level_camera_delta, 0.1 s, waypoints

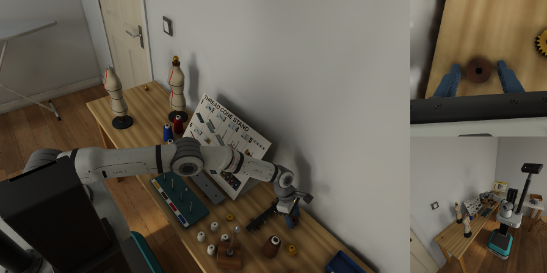R 400 902 480, 40 87 -28, -58 1 -81, 57. Base. Camera 919, 3 69 72, 100 -5 0

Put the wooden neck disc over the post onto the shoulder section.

R500500500500500500471 B500500500
